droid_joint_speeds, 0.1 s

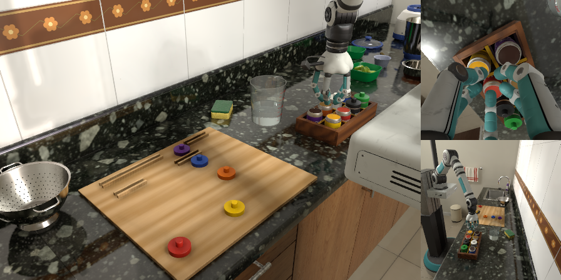R joints 39 44 100 0 35 42, 484 -341 978, 0 -1 -100, 17 -98 1, 26, tips 0 -21 147, 20 -7 146, 13 17 146, -12 17 147, -20 -7 147. Torso joints 842. Base. Camera -30 664 1463, 63 -60 -50, -70 -71 -3

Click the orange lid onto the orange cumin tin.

[-0.48, -0.18, 0.42, 0.00, -0.24, 0.48, 0.83, 0.000, 0.000, 0.000, 0.000, 0.000, 0.000, 0.000, 0.000, 0.000, 0.000, 0.000, 0.000, 0.000, 0.000, 0.000, 0.000, 0.000, 0.000, 0.00]
